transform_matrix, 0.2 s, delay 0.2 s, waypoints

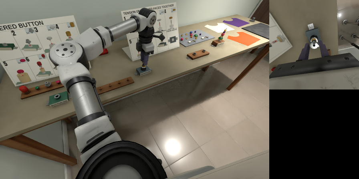R 768 -215 944, 0 0 -100, -99 -13 0, 33. Base. Camera 244 -20 1350, 62 -16 -77, -26 -97 0
matrix: 0.126 -0.992 0.001 0.768 -0.992 -0.126 -0.004 -0.215 0.004 -0.001 -1.000 0.944; gripper: 0.033
base: 0.000 0.000 0.000

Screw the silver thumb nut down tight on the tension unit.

matrix: 0.826 -0.564 -0.005 0.767 -0.564 -0.826 -0.002 -0.215 -0.003 0.004 -1.000 0.944
